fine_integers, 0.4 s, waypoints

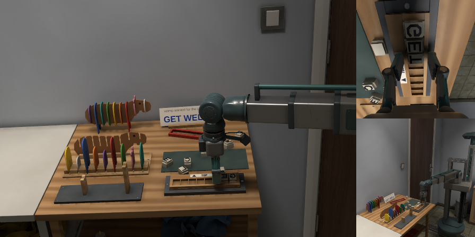R 662 -220 48, -1 0 -100, 8 100 0, 44. Camera 765 1056 891, 0 -89 -45, -100 4 -7
66151,-22018,4799,-1298,-31332,9,4397

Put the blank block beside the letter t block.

66146,-22101,6397,-1351,-31348,2,4398
